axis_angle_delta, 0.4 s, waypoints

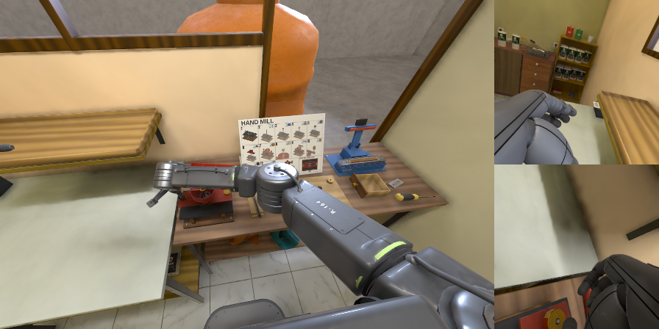R 530 195 138, 5 -18 -98, 81 58 -7, 18, tips 14 18 90, 14 61 92, 5 37 62, -9 34 56, -18 33 50. L 398 421 481, 79 25 -56, 30 -95 0, 81, tips 13 10 103, 18 -89 104, 3 -89 105, -11 -90 102, -24 -88 86. Base. Head -9 46. Camera 133 -10 668, 69 -11 -72, -15 -99 0

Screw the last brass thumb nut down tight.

right position: -0.4 -0.5 -0.3; rotation: -0.07 0.05 1.00 27.0; gripper: 1.8; thumb: 0.0 0.0 0.0; index: 0.0 0.0 0.0; middle: 0.0 0.0 0.0; ring: 0.0 0.0 0.0; little: 0.0 0.0 0.0
left position: 0.0 0.0 0.0
base: 0.0 0.0 0.0
